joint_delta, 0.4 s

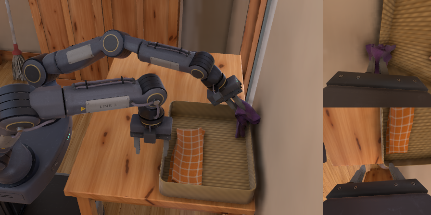R joints -2 34 20 69 -30 86 -68, 538 -167 961, 0 0 -100, 100 2 0, 70. L joints -11 67 16 29 -50 53 -66, 811 92 926, 66 0 -75, -75 -1 -66, 10. Torso joints 392. Base. Camera 636 -846 1742, -8 74 -67, 99 11 1

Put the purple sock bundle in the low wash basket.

R501501500502500497500500 L529452487693470442595495 T502 B500500500
